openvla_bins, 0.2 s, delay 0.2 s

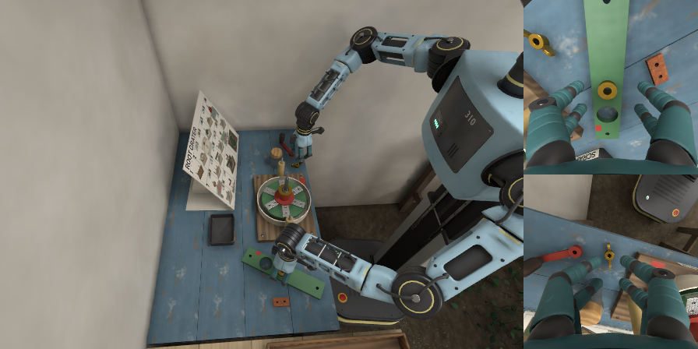R 161 -87 1203, -2 61 79, 34 75 -57, 24, tips 18 -20 131, 19 20 131, -19 20 131, -19 -20 131. L 74 311 930, -2 62 78, -43 70 -57, 71, tips 18 44 131, 19 -44 131, -19 -44 131, -19 44 131. Base. Camera 959, 2 -61 -79

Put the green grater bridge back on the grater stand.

128 129 128 128 128 128 54 128 128 128 128 128 128 128 128 128 128 128 128 127 128 128 128 129 127 163 128 128 128 128 128 128 128 128 128 128 128 128 128 128 128
